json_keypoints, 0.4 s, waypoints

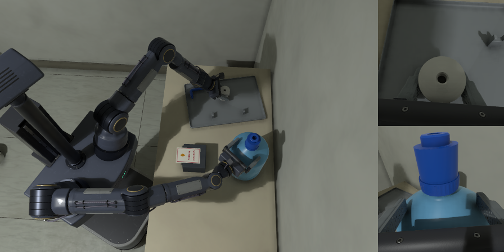R 601 401 235, 27 94 -20, 96 -28 0, 110. L 350 716 36, 55 38 -75, 56 -83 0, 54. Base. Camera 667 -158 1565, -23 36 -90, 86 51 -2
{"right": {"points": [568.1, 288.6, 259.5, 538.4, 419.6, 235.1, 663.3, 383.4, 235.5]}, "left": {"points": [283.9, 671.3, 125.6, 370.2, 685.9, 35.6, 328.9, 746.8, 35.9]}, "base": [0.0, 0.0, 0.000]}

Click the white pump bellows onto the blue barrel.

{"right": {"points": [566.2, 289.7, 252.1, 535.6, 419.9, 225.3, 660.7, 384.5, 225.2]}, "left": {"points": [286.5, 666.8, 140.5, 370.1, 685.6, 50.6, 334.2, 738.5, 51.0]}, "base": [0.1, -0.3, -0.001]}
